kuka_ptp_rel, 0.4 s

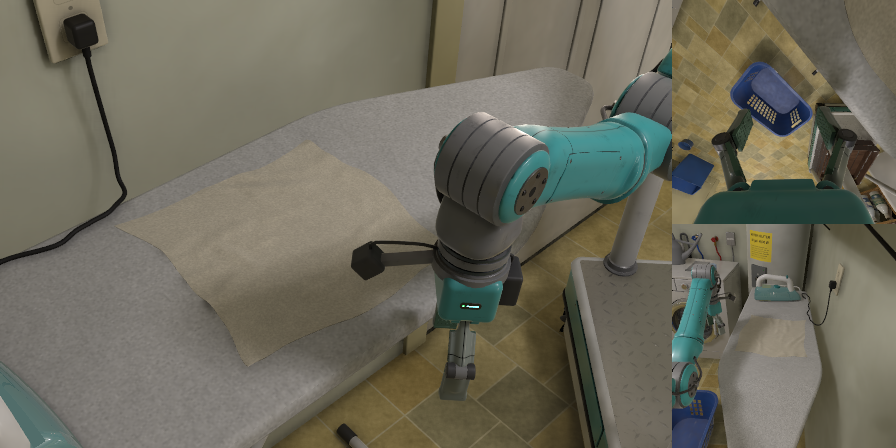R joints -50 46 71 -2 -114 47, 778 559 892, 6 3 -100, 4 -100 -3, 81. Camera 854 1068 1521, 5 -74 -67, -100 -7 0

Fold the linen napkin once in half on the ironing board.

PTP_REL {A1 4.13, A2 3.38, A3 0.16, A4 -2.12, A5 5.18, A6 -12.99}
GRIP(64.2)
